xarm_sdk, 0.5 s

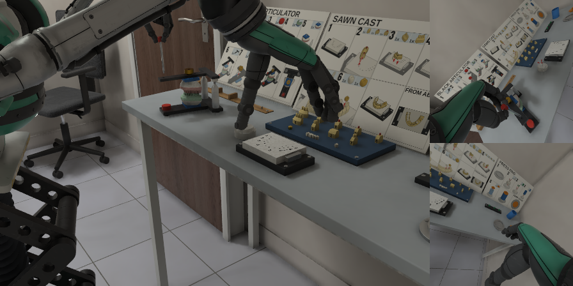R 496 -385 227, 1 0 -100, 100 0 1, 96, tips 15 -12 123, 21 106 124, 4 106 125, -13 107 122, -28 104 102. L 427 348 228, 7 -5 -100, -98 18 -8, 5, tips 16 -36 124, 25 -58 126, 6 -53 124, -10 -43 56, -22 -42 51. Base. Camera 276 -902 428, 21 89 -39, 97 -25 -5
right.set_servo_cartesian([496.3, -384.9, 226.9, 179.5, 0.2, 89.8])
right.set_gripper_position(850)
right.move_thumb(15.0, -12.0, 123.1)
right.move_index(21.1, 105.7, 124.2)
right.move_middle(4.0, 106.3, 125.3)
right.move_ring(-12.5, 106.7, 121.6)
right.move_little(-28.1, 104.4, 102.2)
left.set_servo_cartesian([427.2, 348.1, 228.2, -175.4, -2.2, -100.6])
left.set_gripper_position(40)
left.move_thumb(15.7, -36.1, 124.4)
left.move_index(24.8, -58.3, 126.0)
left.move_middle(6.2, -52.9, 123.9)
left.move_ring(-10.1, -43.3, 55.7)
left.move_little(-21.8, -41.6, 50.9)
base.move(0.0, 0.0, 0.0)

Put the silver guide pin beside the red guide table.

right.move_thumb(14.9, -12.0, 123.1)
left.set_servo_cartesian([426.5, 347.1, 219.3, -176.4, -0.7, -100.6])
left.set_gripper_position(0)
left.move_thumb(18.4, -43.4, 122.2)
left.move_index(22.3, -49.7, 122.8)
left.move_middle(6.2, -53.9, 124.9)
left.move_ring(-10.4, -42.7, 55.8)
left.move_little(-21.4, -41.6, 50.9)
base.move(0.1, 0.0, 0.0)
